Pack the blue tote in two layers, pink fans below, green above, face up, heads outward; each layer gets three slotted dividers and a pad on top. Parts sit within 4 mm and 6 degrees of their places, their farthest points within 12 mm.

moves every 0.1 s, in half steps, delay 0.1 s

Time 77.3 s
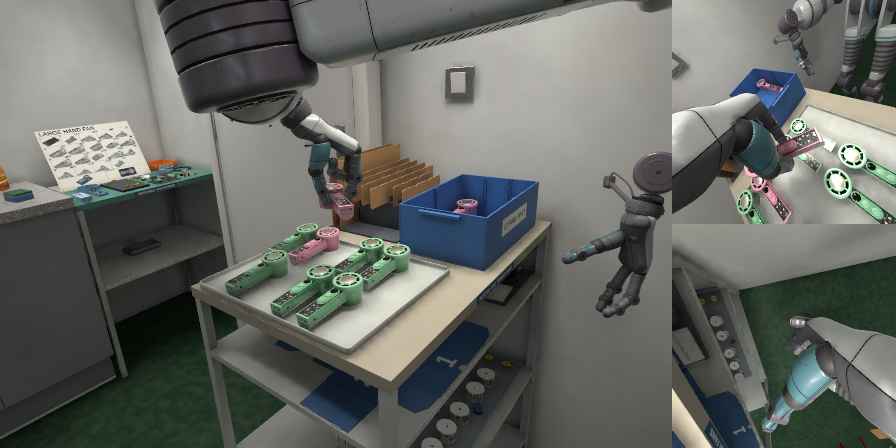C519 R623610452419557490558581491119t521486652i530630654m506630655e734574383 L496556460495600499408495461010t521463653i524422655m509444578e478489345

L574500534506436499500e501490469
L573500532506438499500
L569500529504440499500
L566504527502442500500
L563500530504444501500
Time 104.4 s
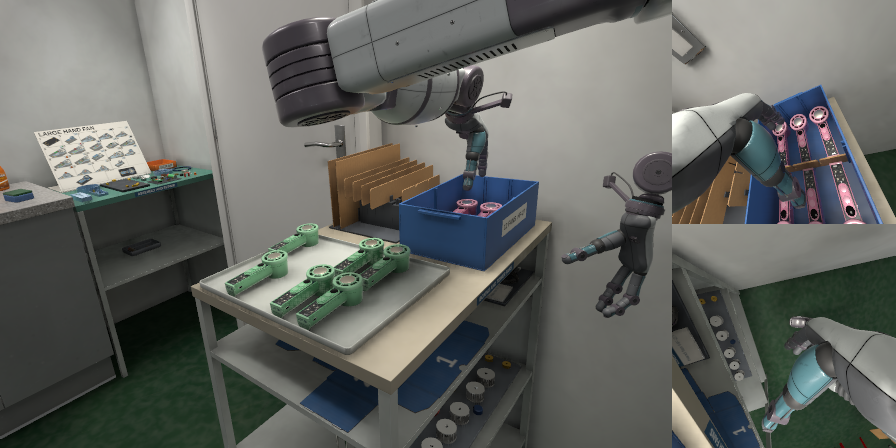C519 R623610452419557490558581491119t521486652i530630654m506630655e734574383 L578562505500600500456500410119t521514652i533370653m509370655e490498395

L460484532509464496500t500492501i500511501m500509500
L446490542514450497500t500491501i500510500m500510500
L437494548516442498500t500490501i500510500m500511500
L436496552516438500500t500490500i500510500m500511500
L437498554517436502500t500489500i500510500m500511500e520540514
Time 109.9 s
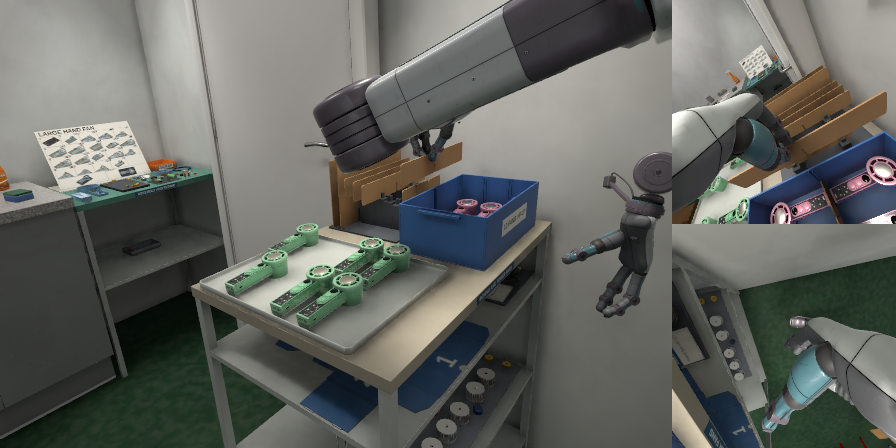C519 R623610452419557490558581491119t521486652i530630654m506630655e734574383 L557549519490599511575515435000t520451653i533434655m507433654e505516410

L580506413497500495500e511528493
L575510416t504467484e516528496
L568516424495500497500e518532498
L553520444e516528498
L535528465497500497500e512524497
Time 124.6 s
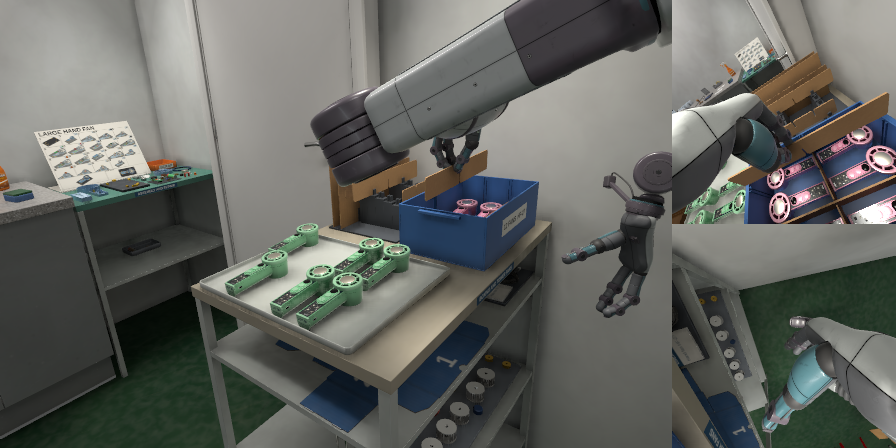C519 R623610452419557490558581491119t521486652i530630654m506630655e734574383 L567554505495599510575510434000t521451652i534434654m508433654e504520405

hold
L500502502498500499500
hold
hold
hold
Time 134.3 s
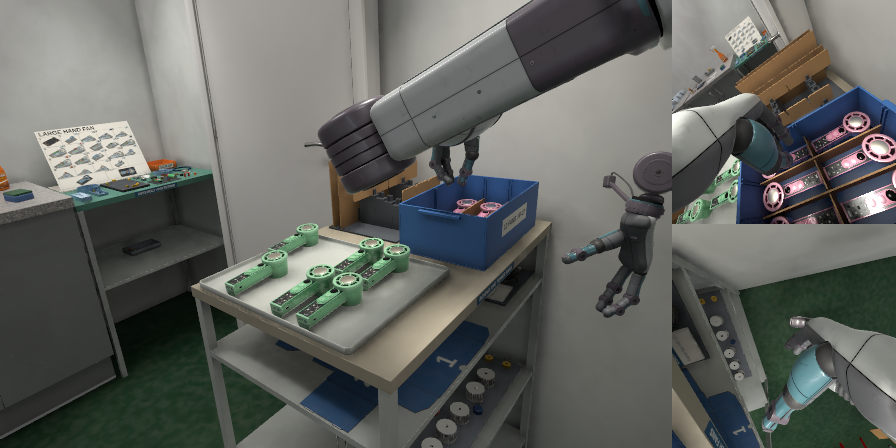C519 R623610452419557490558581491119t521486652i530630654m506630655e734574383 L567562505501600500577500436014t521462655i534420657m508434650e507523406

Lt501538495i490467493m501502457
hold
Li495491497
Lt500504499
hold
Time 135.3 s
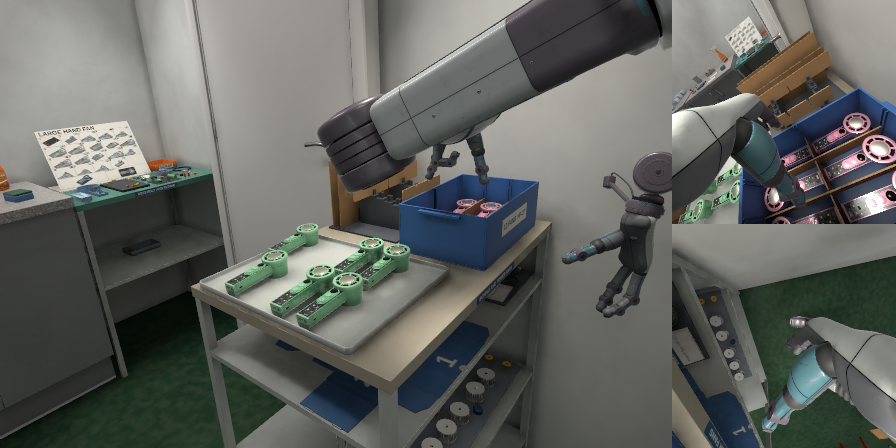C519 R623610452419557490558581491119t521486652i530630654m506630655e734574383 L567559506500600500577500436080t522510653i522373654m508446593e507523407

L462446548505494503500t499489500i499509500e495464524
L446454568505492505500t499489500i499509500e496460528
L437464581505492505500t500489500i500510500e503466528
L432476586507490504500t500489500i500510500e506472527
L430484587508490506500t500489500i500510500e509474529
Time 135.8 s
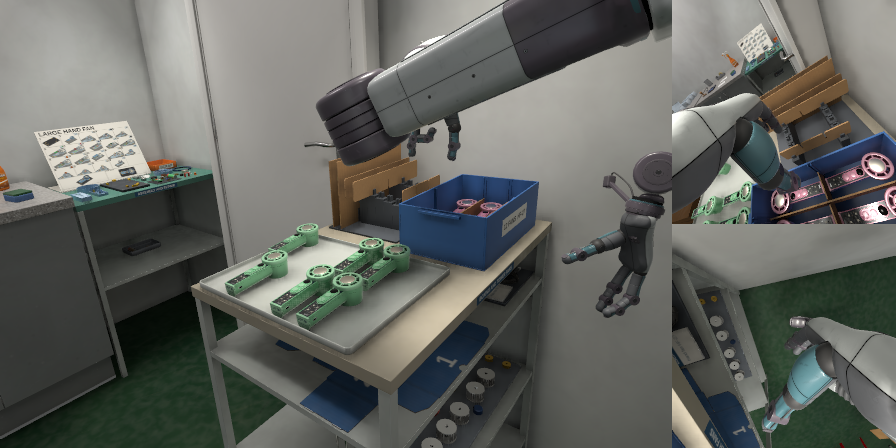C519 R623610452419557490558581491119t521486652i530630654m506630655e734574383 L554547522497600504581504442054t521492653i521389655m508446593e507514413

L430492587508490506500t500490500i500510500e513478530
L430496587508490506500t500490500i500511500e518480533
L430498587508490508500t500491500i500511500e522482534
L430502587510490508500t500491500i501511500e525484537
L434502584510490508500t500491500i501511500e528482539
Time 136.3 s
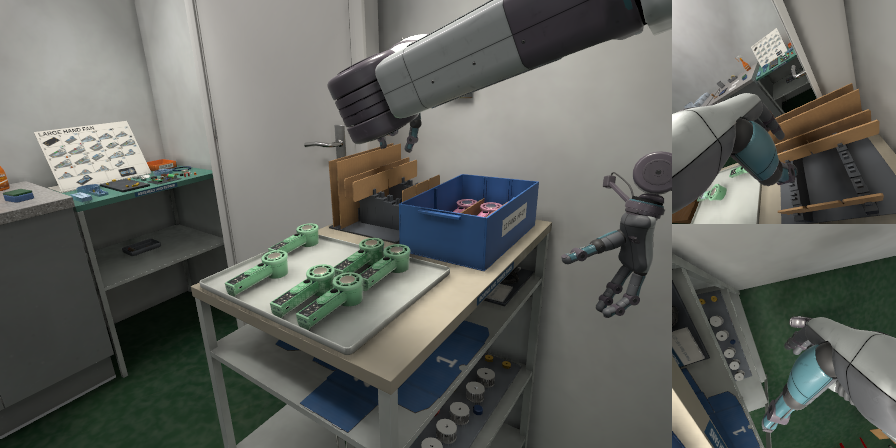C519 R623610452419557490558581491119t521486652i530630654m506630655e733574383 L535545546491599508586512450030t521476653i522406655m508446593e511508423

L440504576508492506500t500491500i501511500e530484538
L455500560506494507500t500490500i501511500
L467500543505496505500t500490500i501511500
L482502521505498503500t500490500i501510500
L493502506t500496500i500505500
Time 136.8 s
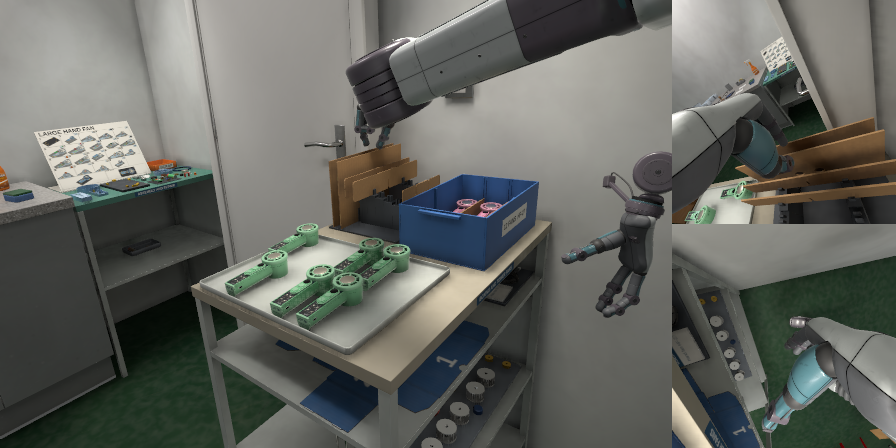C519 R623610452419557490558581491119t521486652i530630654m506630655e733574383 L522545562486598511588517456006t521461653i524423655m508446593e519503432

Lt500496500i500503500
Lt501497499i501504499
Lt501488496i502512496m500500497
Lt500499500i500501500m501500500
L502502500t500494499i500504499m500500499
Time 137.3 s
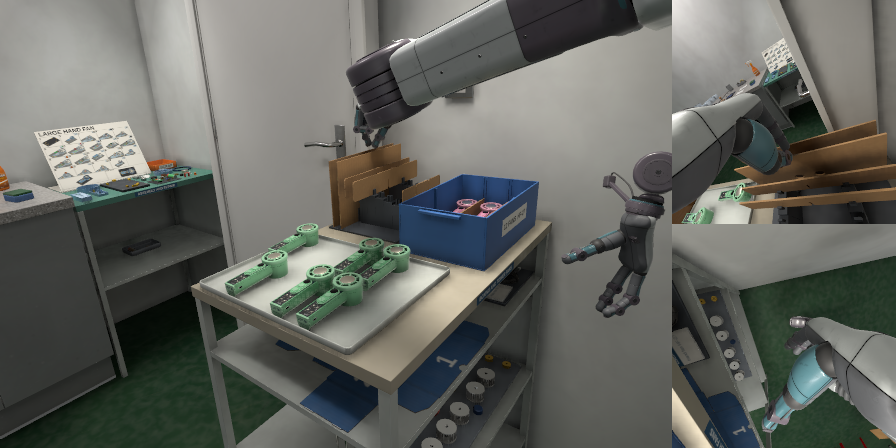C519 R623610452419557490558581491119t521486652i530630654m506630655e734574383 L521545562486598513588518456000t522452652i525434653m508446591e519504432

L502514500t501495499i501504499m500500496
L502526500t499503501i499496501m500500501
L502532500500500502500t499505501
L500526502
L500524502
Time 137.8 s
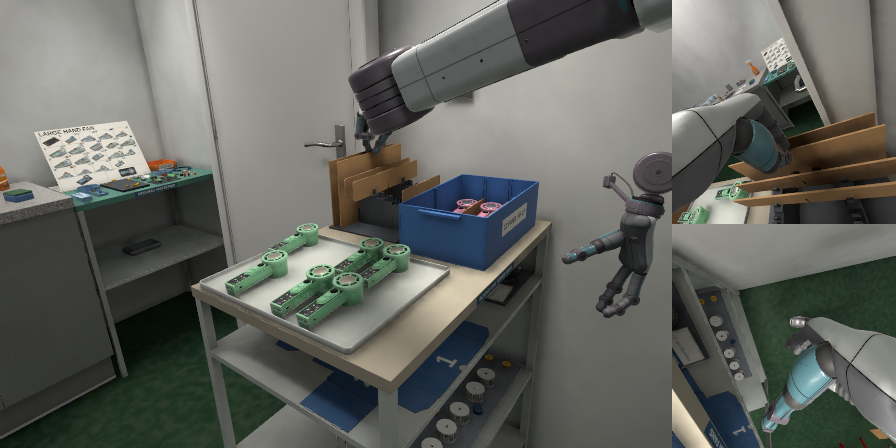C519 R623610452419557490558581491119t521486652i530630654m506630655e734574383 L522550562485598513588519456000t521455653i524429655m509446592e520506432

L500522500e500504498
L500514498
hold
hold
hold
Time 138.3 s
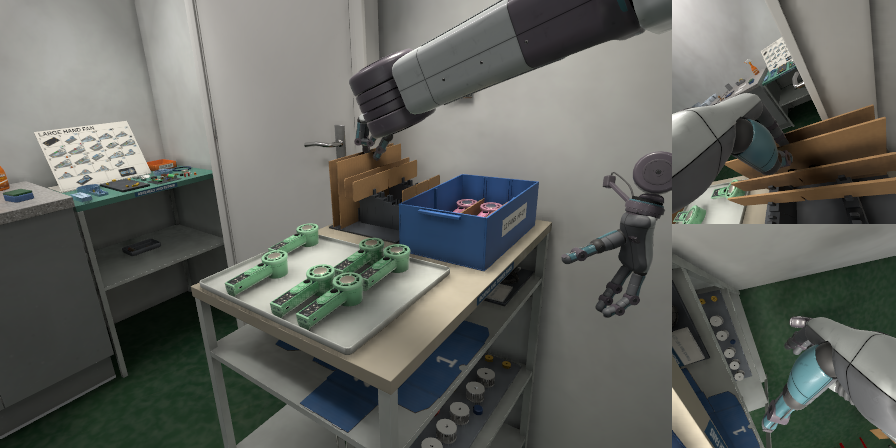C519 R623610452419557490558581491119t521486652i530630654m506630655e734574383 L522553562485598513588519456000t521456653i524429655m509446593e520507432

Lt500498500i500501500
Lt500495500i500504500
hold
Lt500496500i500505500
Lt501498499i501503499
Lt501492497i501509497m500500497
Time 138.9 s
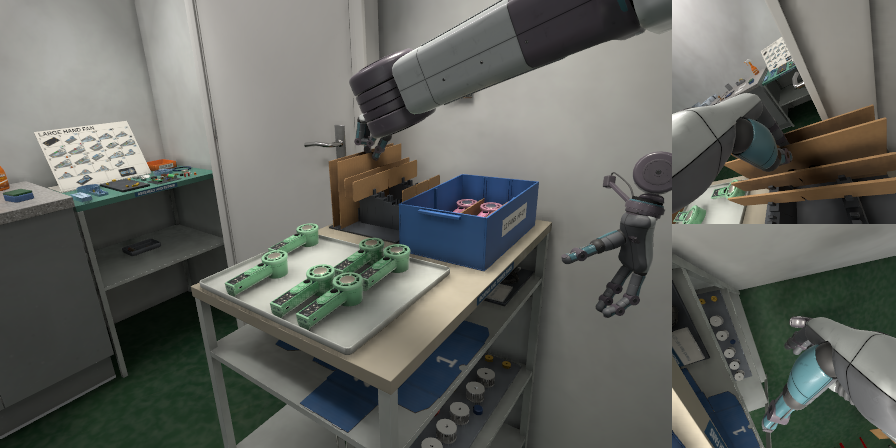C519 R623610452419557490558581491119t521486652i530630654m506630655e734574383 L522553562485598513588519456000t521452653i524432656m509446593e520507432

Lt502485494i503514494m500501496
Lt502483494i503516494m500500496
L500498500500500498500m500500496
L499482502498500492500m500500496
L495464503495500489500m500500496
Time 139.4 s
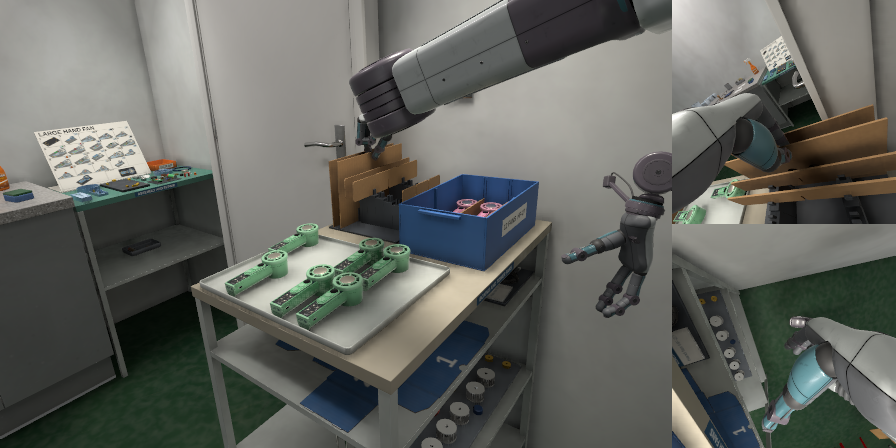C519 R623610452419557490558581491119t521486652i530630654m506630655e734574383 L522553562486598512588518456000t521451652i525433655m509446587e520507432

L495448503495500489500m500500496
L498440500496502493500
L500420500497502497500m500500496e492458508
L500400500498500499500e493446512
L501384496498496499500e495440514
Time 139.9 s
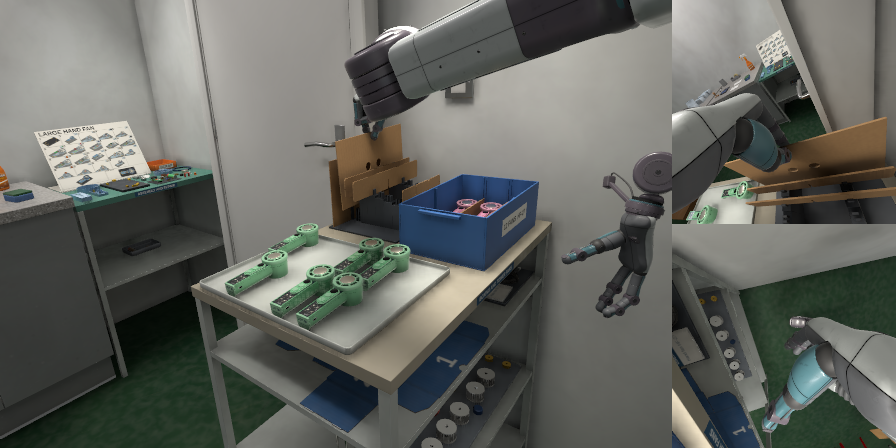C519 R623610452419557490558581491119t521486652i530630654m506630655e734574383 L521536563493599509589511455000t521451652i525433655m509446581e518500433

L505386488497494497500m500498498e497442513
L512388474497486495500e499444513
L518394457494476491500e501442512
L528414436490464486500e493428506
L534432418488456482500e483410496
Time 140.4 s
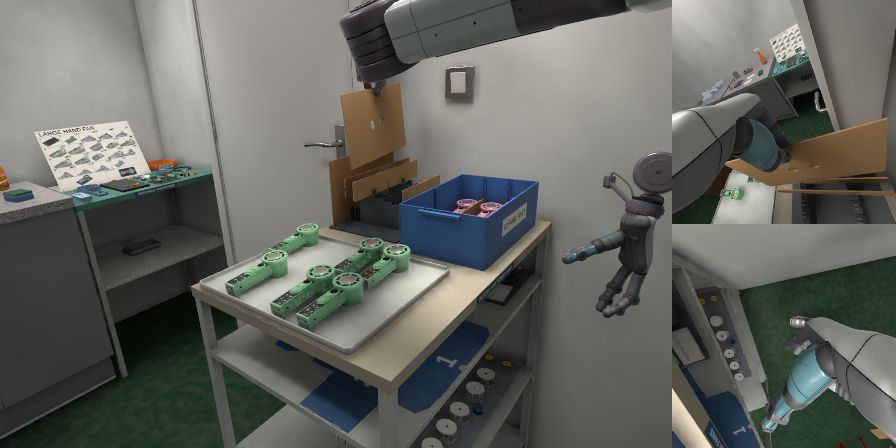C519 R623610452419557490558581491119t521486652i530630654m506630655e734574383 L525507555498600506595504468000t521451652i525433655m509444578e517485436

L534458412487452480500e478418487
L535478414489454480500e474408475
L534492412491452480500e469396464
L536492399494446475500e464400451
L540500390495442472500e459426442
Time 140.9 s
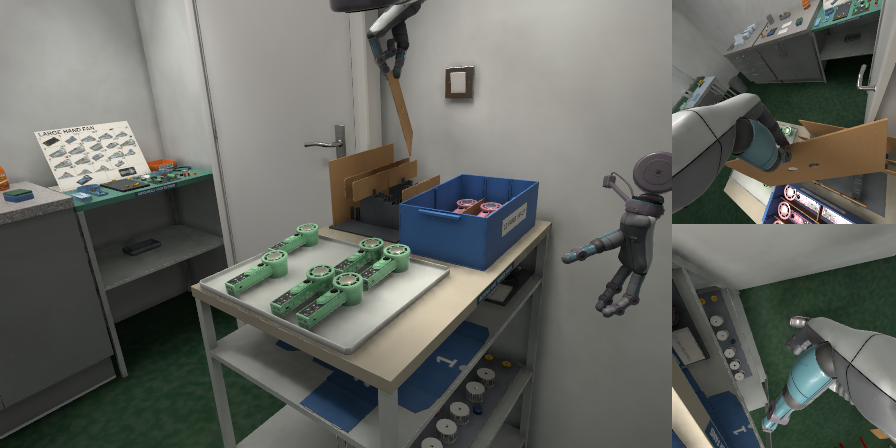C519 R623610452419557490558581491119t521486652i530630654m506630655e734574383 L535499532514599502598486511000t521451652i525433655m509444578e510461431

L543500385497440472500e455436433
L543502385501440471500e454432420
L542502383503442470500e455420406
L538502399504450474500e465426412
L526508430502466481500e479452439
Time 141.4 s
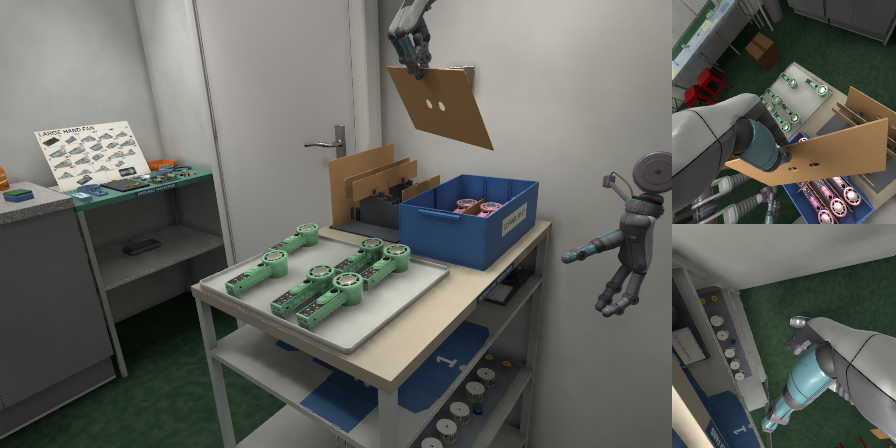C519 R623610452419557490558581491119t521486652i530630654m506630655e734574383 L547499502533592519572462557000t521451652i525433655m509444578e498440410

L517508459501478487500e489470462
L512508472500484492500e497464470
L512512472501486494500e507442470
L516504472503486493500e527400465
L515502468503484493500e541384466
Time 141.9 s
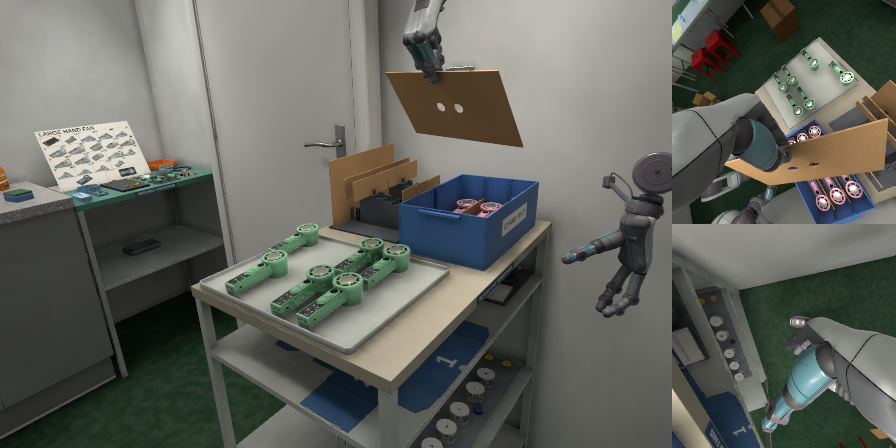C519 R623610452419557490558581491119t521486652i530630654m506630655e734574383 L552501492536589529557454569000t521451652i525433655m509444578e495427397

L514506466503484493500e547386466
Re500500500 L517520461504482493500e562382467
L518538457506478492500e577380471
L519546452508476492500e583392478
L511566458508480490500e552442494
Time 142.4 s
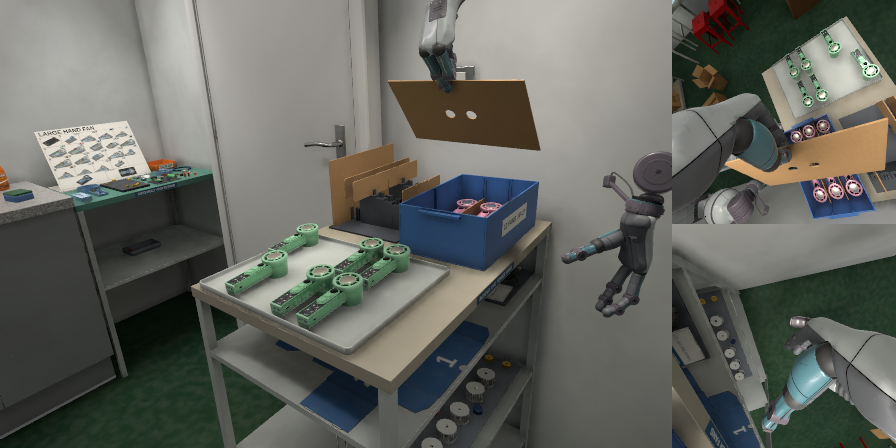C519 R623610452419557490558581491119t521486652i530630654m506630655e734574383 L556507481536584540540447575000t521451652i525433655m509444578e511396389

L498594474510490489500t503484495e505502511
L483618479519498483500e451552499
L472622476529500475500e409584464
L468610469536500469500e382618429
Re500502498 L471594464537500466500e376642404
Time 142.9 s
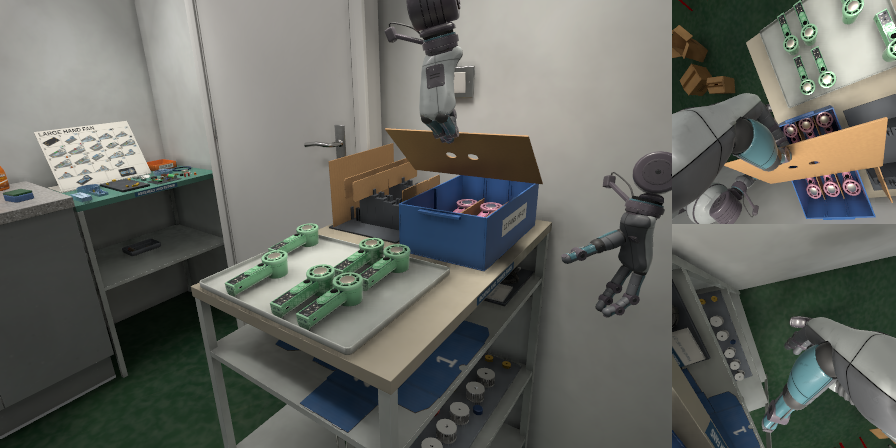C519 R623610452419557490558581491119t521486652i530630654m506630655e734574383 L554534475546569556524429566000t522450653i525433655m509444578e507398386

L474580467538500468500e390652391
L479568472533500474500e415638395
L482564477527500477500e440630412
L484558483526500479500e452628411
L482554484526500479500e464634408
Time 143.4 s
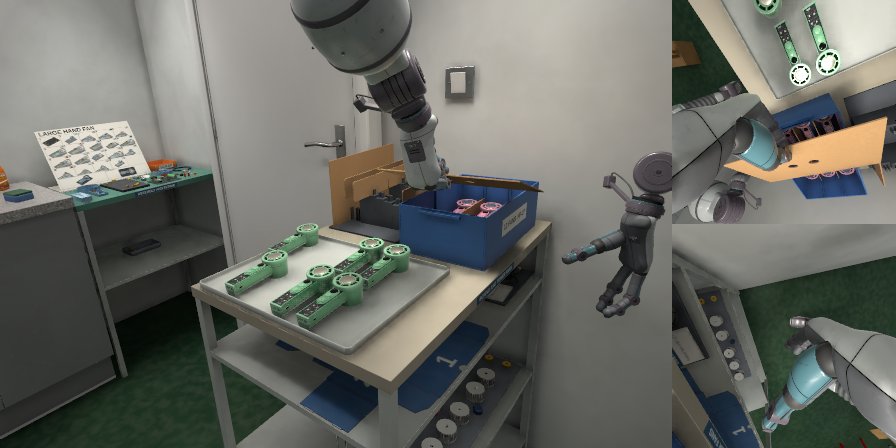C519 R623610452419557490558581491119t521486652i530630654m506630655e733574383 L549552468560536572503409542000t522450653i525433655m509444578e482435361

L483558481522500480500e475626420
L485554487521500485500e487612435
L492558492518500488500e494606448
L493550496512498491500e500590459
L495542497507498494500e503572470
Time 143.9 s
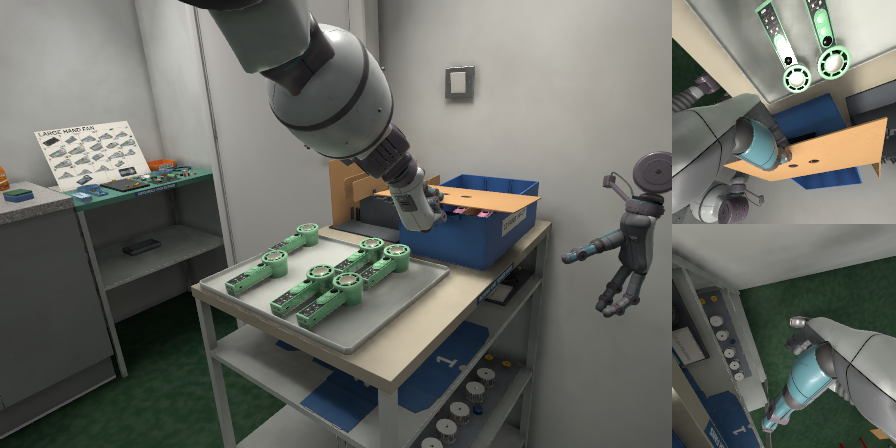C519 R623610452419557490558581491119t521486652i530630654m506630655e733574383 L547566465564513576489404526000t522450653i525433655m509444578e476466343

L496526499e502542483
hold
hold
hold
hold
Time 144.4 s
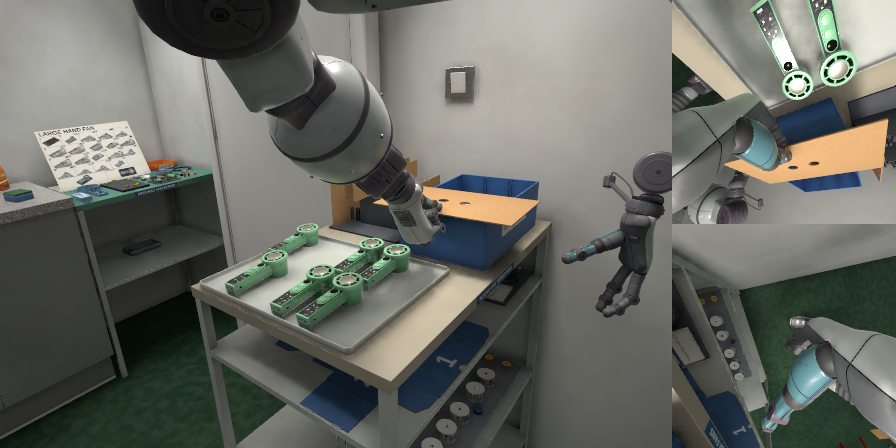C519 R623610452419557490558581491119t521486652i530630654m506630655e733574383 L546570465563510577487404524000t522450653i525433655m509444578e477475339

Lt502490497i501510497
Lt500498500i500502500
L500502500t500501500i500499500
hold
Lt500500499i500499499
Lt500501500
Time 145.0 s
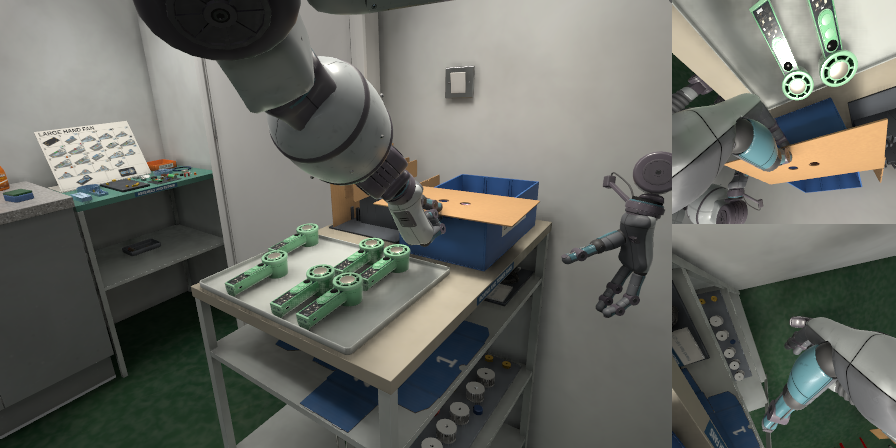C519 R623610452419557490558581491119t521486652i530630654m506630655e733574383 L546571465563511577488404524000t521452653i525431655m509444578e477475339

Lt501504500i500496500
Lt501509500i499492500m500500502
Lt500511500i498489500m500502509
Lt500511500i498489500m500501506
Lt500509500i499492500m500501509
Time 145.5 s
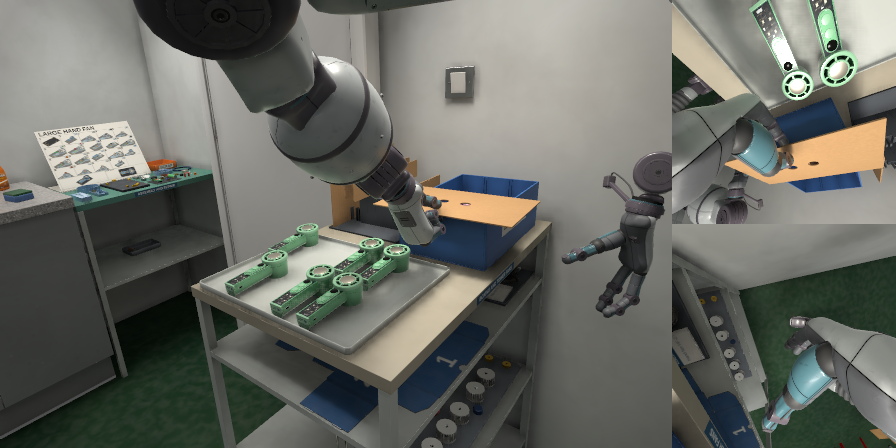C519 R623610452419557490558581491119t521486652i530630654m506630655e733574383 L546570465563511577488404524006t522460653i524423655m509445582e477475339

Lt500505500m500500507
Lm500500506
Li499499500
hold
hold
L500502500
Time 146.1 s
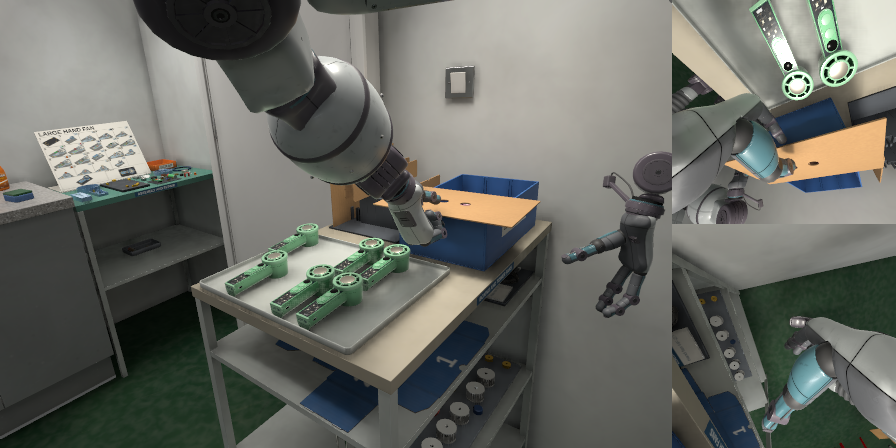C519 R623610452419557490558581491119t521486652i530630654m506630655e733574383 L546570465563511577488404524018t521469653i522415655m509446592e477475339

hold
L500502500
L500502500
L497502495
L485500481
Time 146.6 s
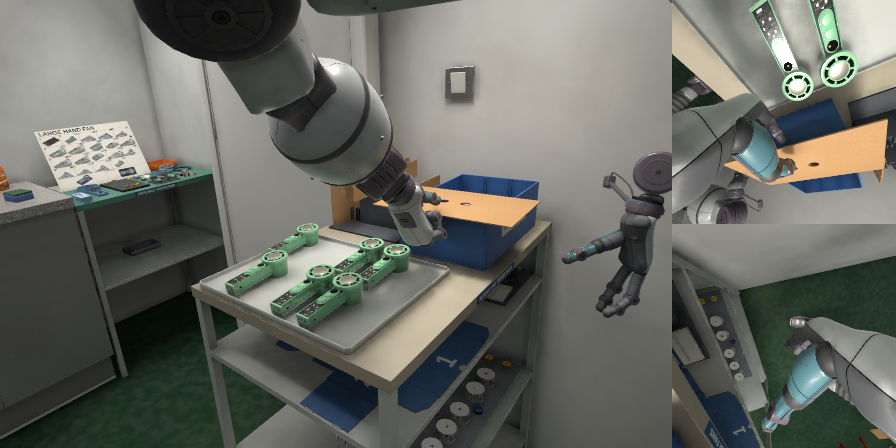C519 R623610452419557490558581491119t521486652i530630654m506630655e733574383 L546571465563511577488404524018t521469653i522415655m509446592e477476339

L475494471
L474478469
L485462481497506503500
L498450500490520509500e499474504
L509450519482532519500e495466547
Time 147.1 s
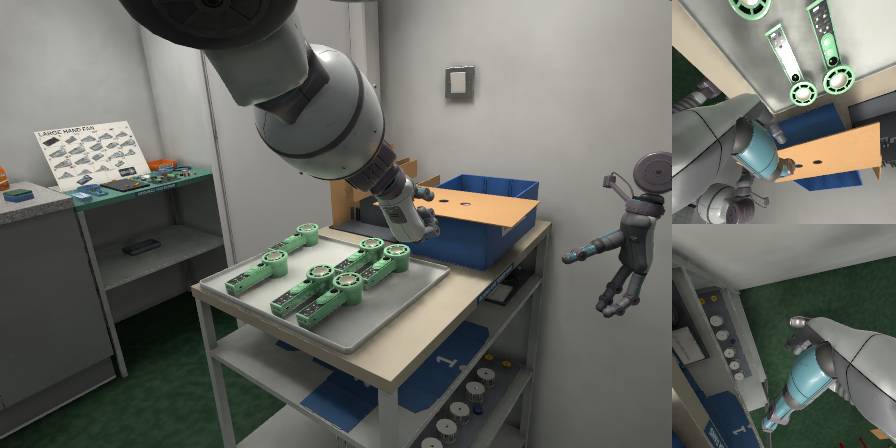C519 R623610452419557490558581491119t521486652i530630654m506630655e733574383 L541565458566513574490404526018t521469653i522415655m509446592e477474330

L511462530477540526500e493448590
L515474536474546531500
L519480535477550534500
L520486534480550538500
L522488532485548539500
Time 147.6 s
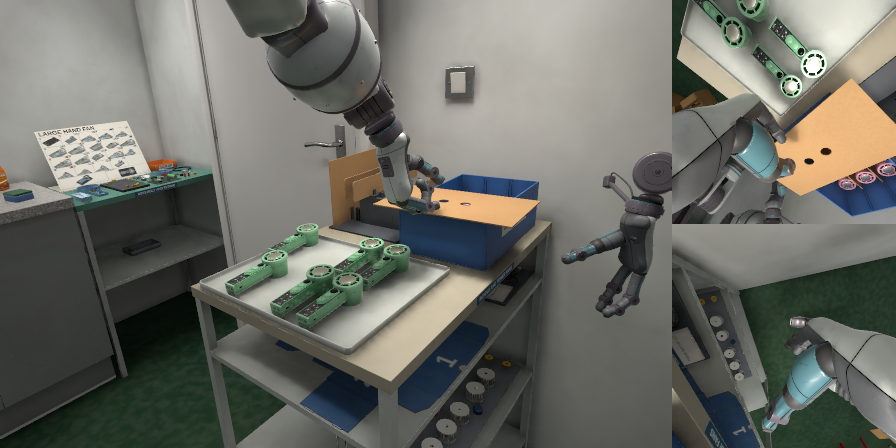C519 R623610452419557490558581491119t521486652i530630654m506630655e733574383 L545559464581544539528413540018t521469653i522415655m509446592e477461353

L524490531487548540500e532436632
L524492531491550541500e538436627
L526494533494550543500e545440619
L526494531498548542500e554442615
L527494528502548543500e550456597
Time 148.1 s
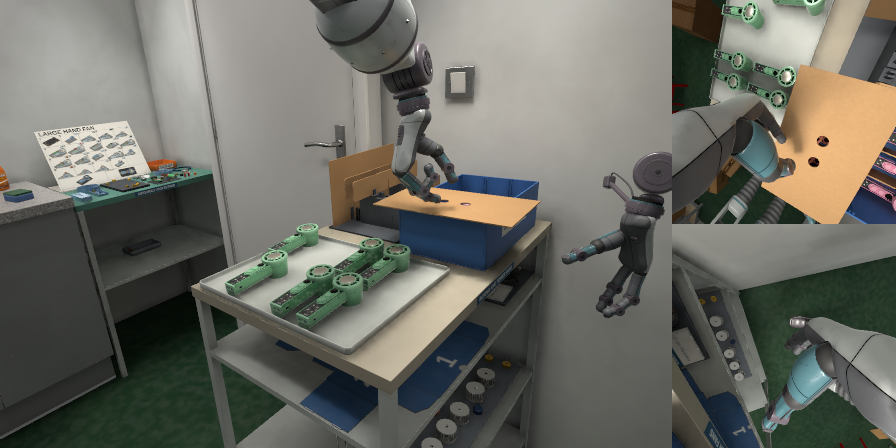C519 R623610452419557490558581491119t521486652i530630654m506630655e733574383 L551558471567574500572435524018t521469653i522415655m509446592e485446385

L527498526506548542500e542484581
L526498525510548541500e542484572
L526498525514548540500e547468569
L530500524517548537500e550466564
L530502522521548536500e539484550
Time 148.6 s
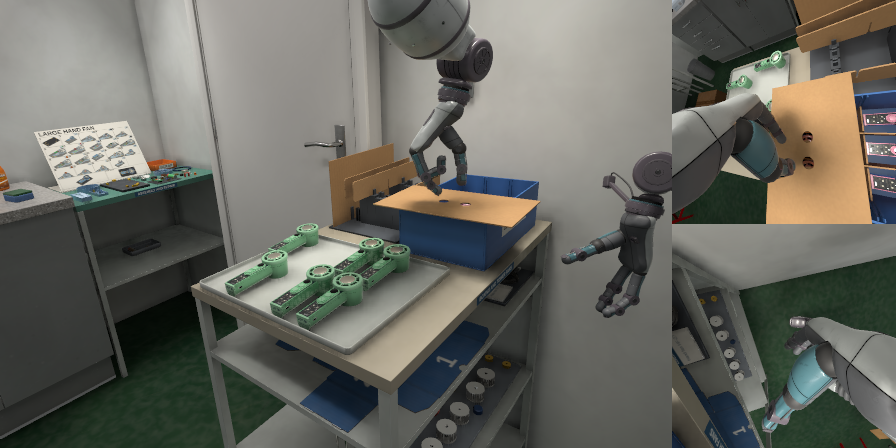C519 R623610452419557490558581491119t521486652i530630654m506630655e733574383 L556558477531594485593467482018t521469653i522415655m509446592e497437407

L527504518524546533500e520512534
L522512513523544529500e511526528
L519516512522538524500e500540518
L514520509518528516500e492548508
L510520506513516509500
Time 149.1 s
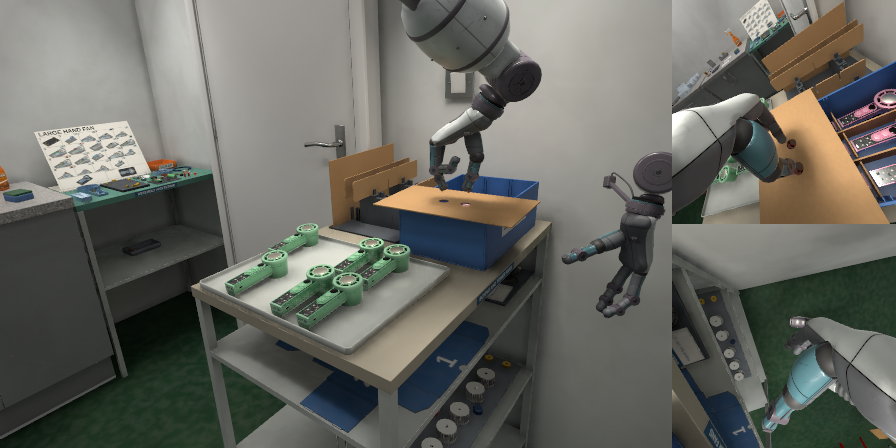C519 R623610452419557490558581491119t521486652i530630654m506630655e733574382 L561560482500600498582499443018t521469653i522415655m509446592e503440417

L504514501507508503500
L502504500
hold
hold
hold
hold
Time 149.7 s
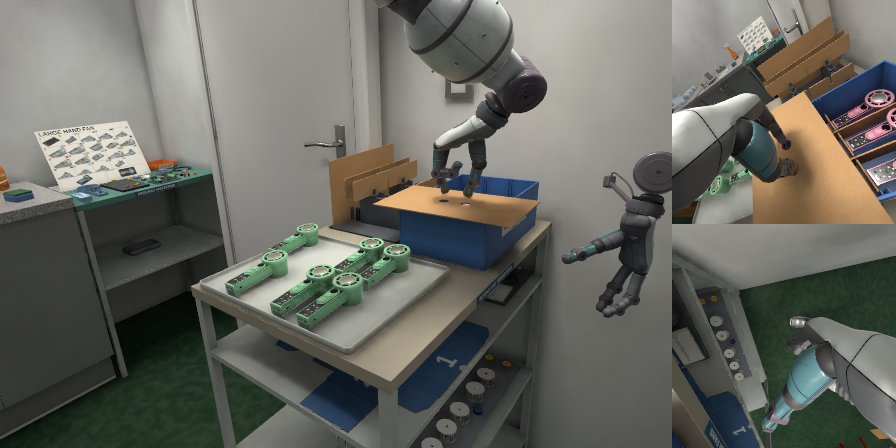C519 R623610452419557490558581491119t521486652i530630654m506630655e733574383 L562562483498600503579503439018t521469653i522415655m509446592e502444417

Le488524493
Le473552480
L498502499e469568474
Le473568472
Le475572473
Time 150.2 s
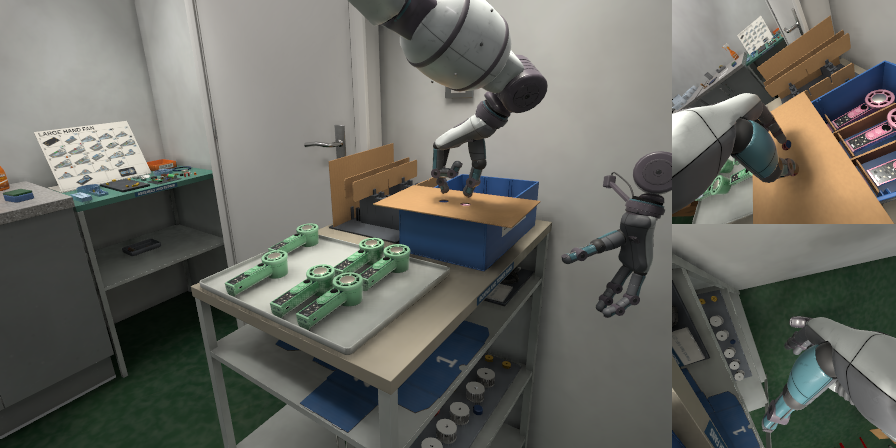C519 R623610452419557490558581491119t521486652i530630654m506630655e733574383 L562562483498600503579503439018t521469653i522415655m509446592e497453414

L500502500e477572473
Le481572474
Le486570475
Le488570474
L498502499500500500500e492572475
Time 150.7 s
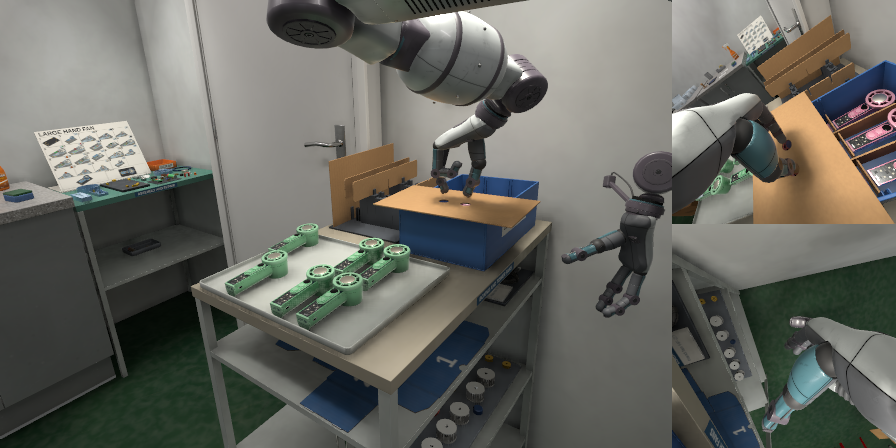C519 R623610452419557490558581491119t521486652i530630654m506630655e733574383 L562562483498600502579503439018t521469653i522415655m509446592e492472406

Le494570475
Le499562478
hold
hold
hold
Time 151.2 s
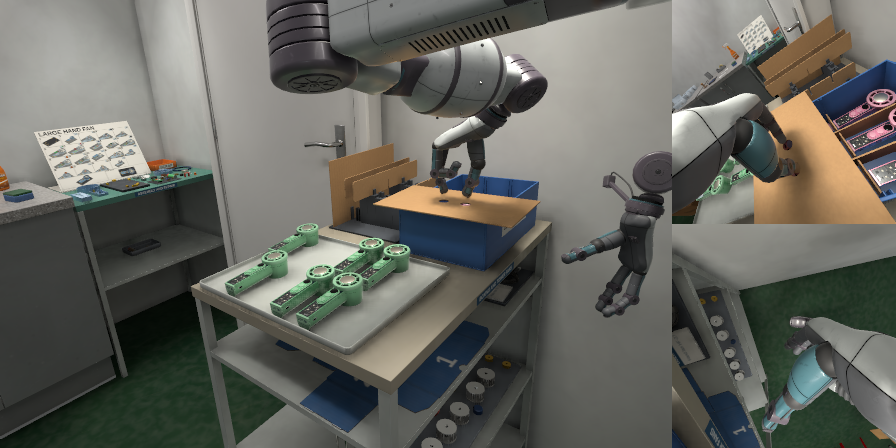C519 R623610452419557490558581491119t521486652i530630654m506630655e733574383 L561562483498600503579503439018t521469653i522415655m509446592e490487401

hold
hold
L500518498
L497534497498498500500
L497538497
L498528500
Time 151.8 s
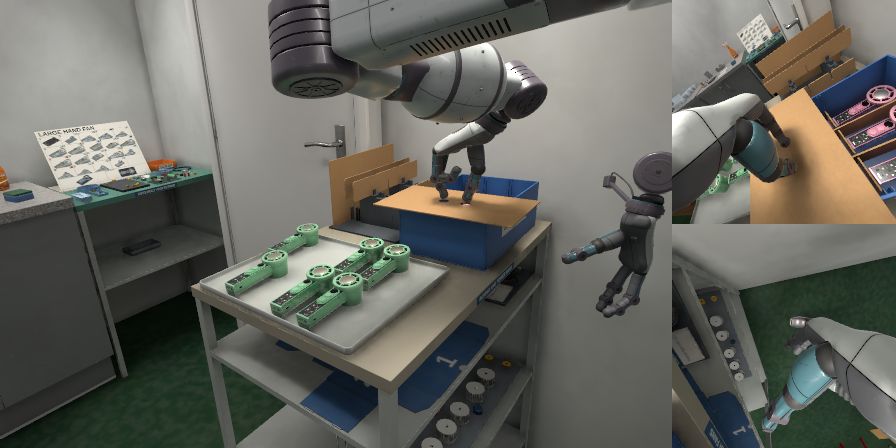C519 R623610452419557490558581491119t521486652i530630654m506630655e733574383 L561566482498600502579503439018t521469653i522415655m509446592e490489400

L500516500
hold
hold
Lt500502500
Lt500500501i500501500
Lt500497500i501504500
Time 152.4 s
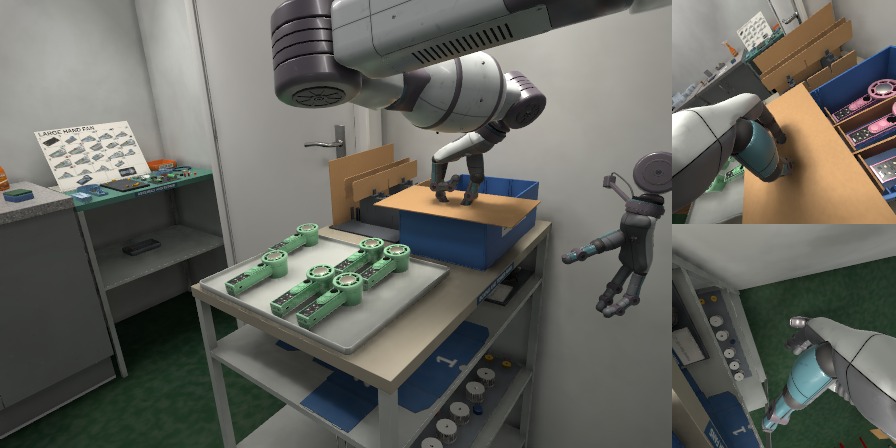C519 R623610452419557490558581491119t521486652i530630654m506630655e733574383 L561570482498600502579503439015t522467653i523416655m509446592e491492400

Lt500496500
Lt499495500i500504500
Lt499500500i499500500
Lt500496499i500505499m500500499
Lt502490497i502511497m500501496
Lt502487496i502513496
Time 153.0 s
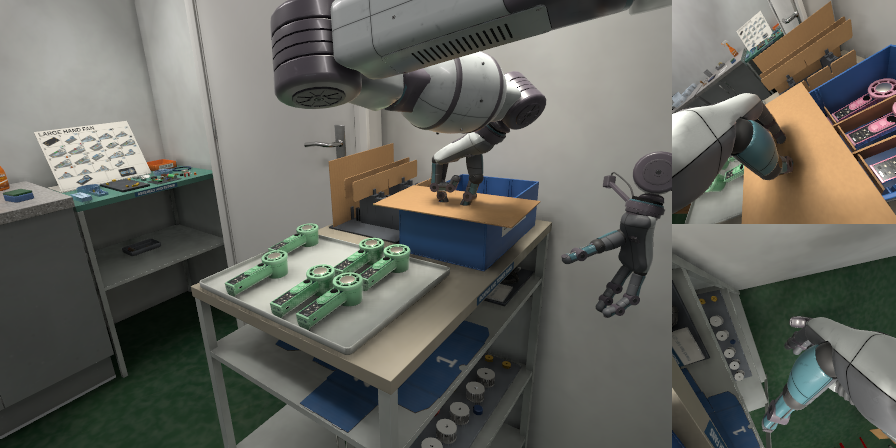C519 R623610452419557490558581491119t521486652i530630654m506630655e733574383 L561570482498600502579503439012t521465653i523419655m509446592e491492400

L500496500m500500496
L500482500t501487497i502513497m500500496
L500468502500504500500t500491498i501509498m500500496
L506470509500518500500i501505499m500500496
L512480516500534500500t501493499i501505499m500500496e489468490
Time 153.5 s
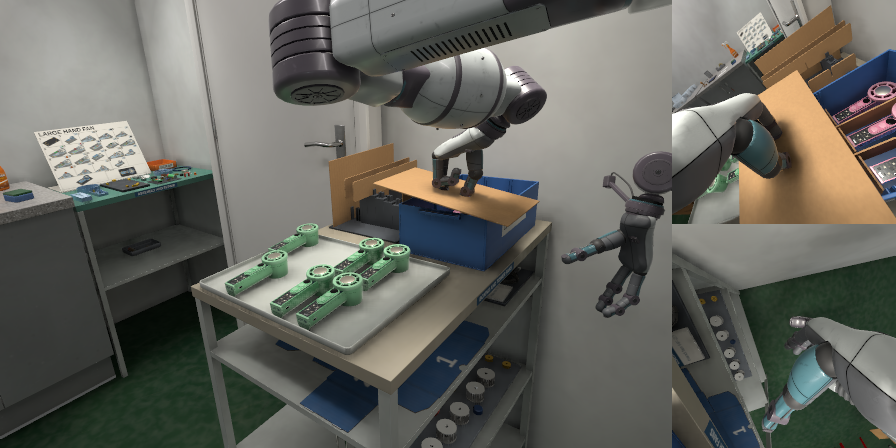C519 R623610452419557490558581491119t521486652i530630654m506630655e733574383 L561566482498600502579503438000t522456651i525428653m509446585e490490400

L518492523500546500500i501506499m500500496e486466485
L521496528500556500500t501492498e487470480
L521500530500560498500t501491498i501508498m500499498e486474477
L521500530501562498500e486474477
L521498530501562498500i501508498m500498498e487472480
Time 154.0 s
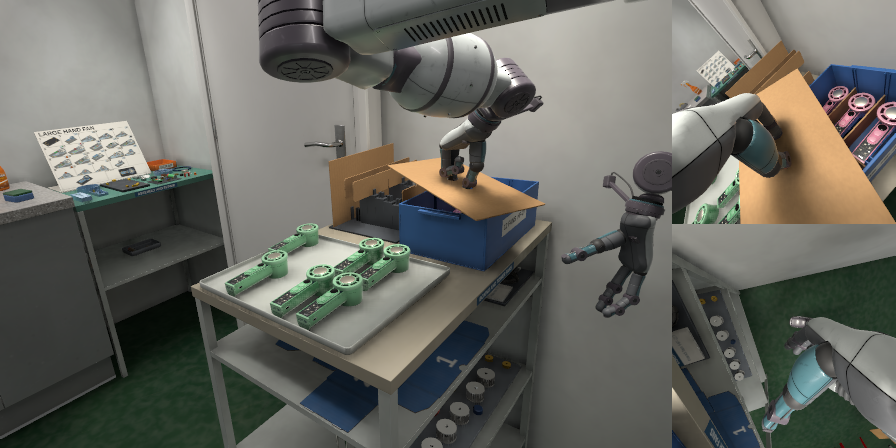C519 R623610452419557490558581491119t521486652i530630654m506630655e733574383 L566564489498600502545503411000t522456652i525428653m509446580e488482397

L521498530501562498500t501490497e491472488
L522498532501562498500e495468495
L522500532501562498500e501462504
L522498532501562498500e506450515
L523498529500562498500e513440530
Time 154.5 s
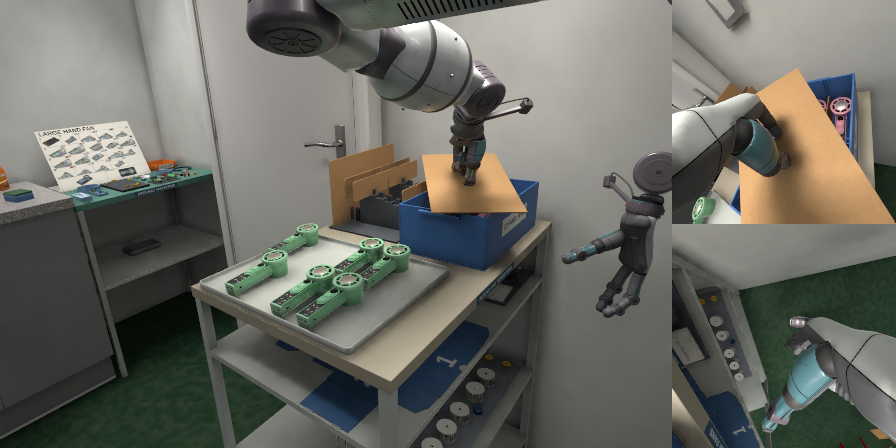C519 R623610452419557490558581491119t521486652i530630654m506630655e733574383 L572564497499600503489503401000t522456652i525428653m509444578e486473396

L523500527500558498500e522430542
L521496528499552496500
L516498523499542496500
L510498516501530498500e524460531
L504498509502516500500e509488512
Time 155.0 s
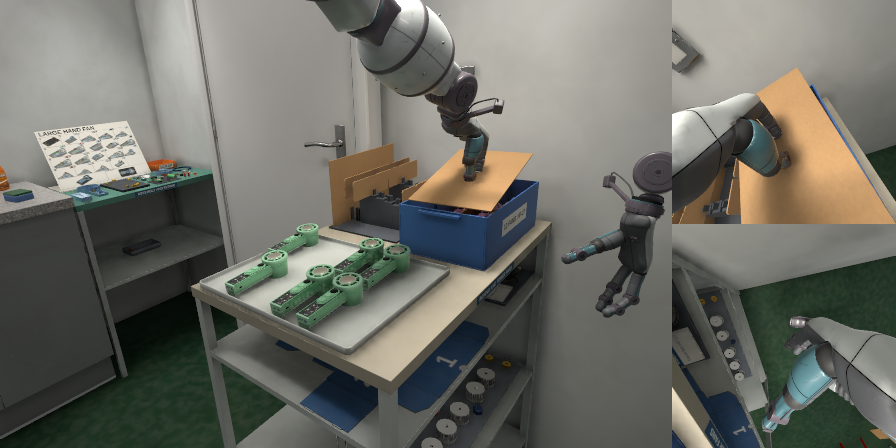C519 R623610452419557490558581491119t521486652i530630654m506630655e733574383 L577564503501600503443503418000t522456652i525428653m509444578e493455407

hold
Lt502489497i501509498
hold
L500500500
hold
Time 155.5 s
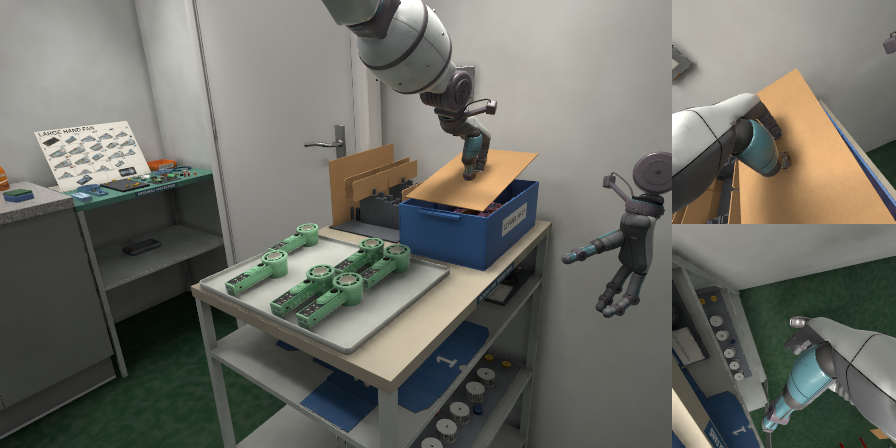C519 R623610452419557490558581491119t521486652i530630654m506630655e733574383 L578563505502600504437504422000t522456652i524428654m509444578e494453409

hold
hold
L500514500489498507500
L500528500479496513500
L500534500475496516500
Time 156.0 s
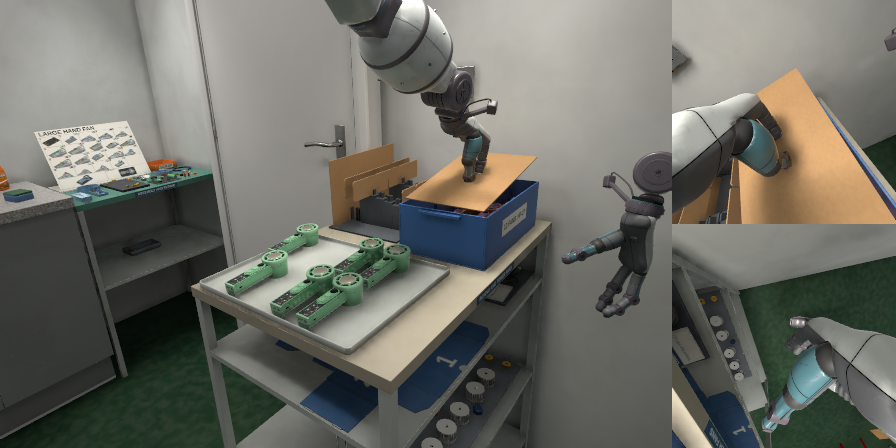C519 R623610452419557490558581491119t521486652i530630654m506630655e733574383 L577565504498600498438498421000t522457652i524428654m509444578e495453410

L500532500479496515500
L500518500488498511500
L500504498495500505500
L498498499
hold
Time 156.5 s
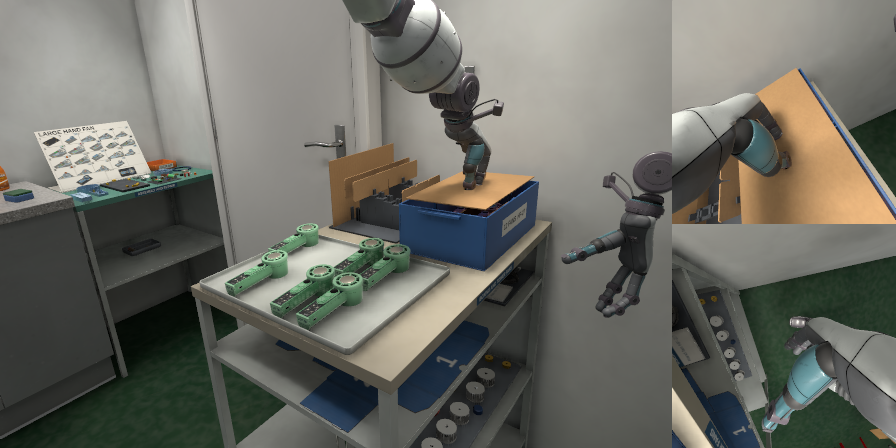C519 R623610452419557490558581491119t521486652i530630654m506630655e733574383 L577571504489598485441482422000t522457652i524428654m509444578e502452419

hold
hold
hold
L500506500
L500512502502500500500e503502505
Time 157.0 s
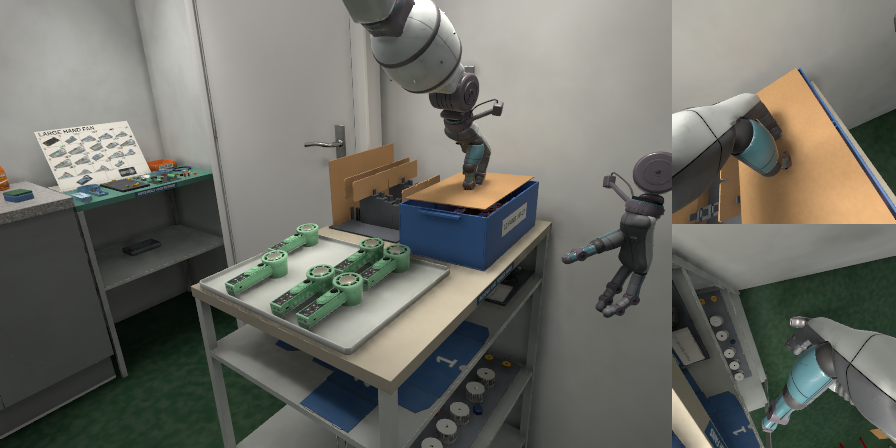C519 R623610452419557490558581491119t521486652i530630654m506630655e733574383 L577571504489598486441482422000t522457652i524428654m509444578e502452419

L500516502
L500516502
L498520500
L498522500
L500526500
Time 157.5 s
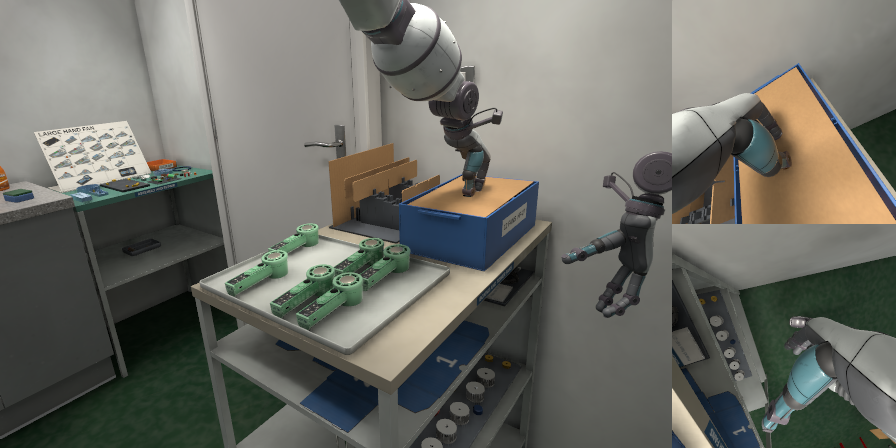C519 R623610452419557490558581491119t521486652i530630654m506630655e733574383 L577575504489598486441483421000t522457652i524428654m509444578e503454421

L500530500e496534501
L500534498e490550494
L500536498e493546496
L500528500e499528502
L500520500e501516504
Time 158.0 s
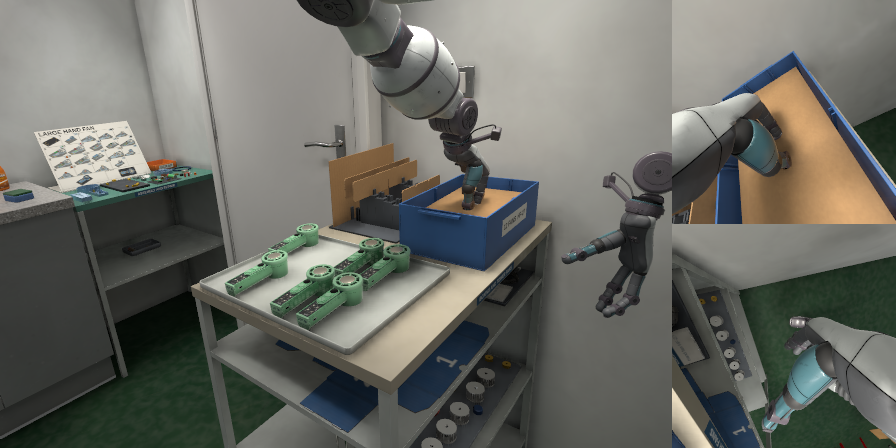C519 R623610452419557490558581491119t521486652i530630654m506630655e733574383 L577584504490598486441483421000t522457652i524428654m509444578e501463421

L500512500
hold
hold
hold
hold
